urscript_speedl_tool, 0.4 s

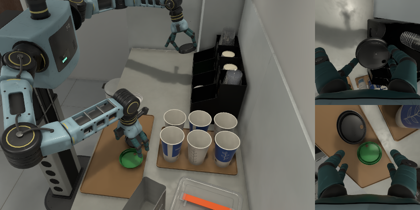R -96 757 632, 1 100 10, 75 6 -66, 101, tips 18 -58 131, 19 59 131, -19 58 132, -19 -58 131. L 134 667 1196, 27 95 -15, 95 -29 -12, 112, tips 19 52 131, 19 -92 115, -19 -30 132, -19 60 131. Base. Camera 855, 0 67 74, 100 0 0

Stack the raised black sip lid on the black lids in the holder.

speedl(in_tool([-0.013, 0.005, 0.007, -0.06, -0.08, -0.05]), a=5) # right
rq_move(26) # right
set_thumb([0.000, 0.000, 0.000]) # right
set_index([0.000, 0.000, 0.000]) # right
set_middle([0.000, 0.000, 0.000]) # right
set_ring([0.000, 0.000, 0.000]) # right
speedl(in_tool([0.017, 0.008, 0.005, 0.00, 0.09, 0.01]), a=5) # left
rq_move(0) # left
set_thumb([0.000, 0.000, 0.000]) # left
set_index([0.000, 0.000, 0.000]) # left
set_middle([0.000, 0.000, 0.000]) # left
set_ring([0.000, 0.000, 0.000]) # left
set_base([0.000, 0.000, 0.000])
